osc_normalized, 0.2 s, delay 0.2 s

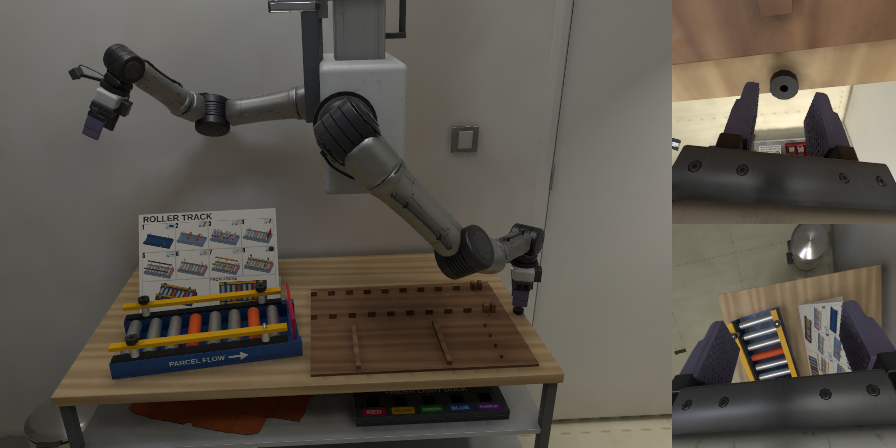R 635 -90 540, 50 0 -87, 0 -100 0, 94. L -436 -22 52, 0 0 -100, -30 -96 0, 44. Base. Camera 95 1270 810, -2 -93 -37, -100 4 -3

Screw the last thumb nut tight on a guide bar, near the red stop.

[0.000, 0.000, 0.000, 0.000, 0.000, 0.000, -1.00, -0.002, -0.002, -0.097, 0.000, 0.000, 0.000, 0.07, 0.000, 0.000, 0.000]
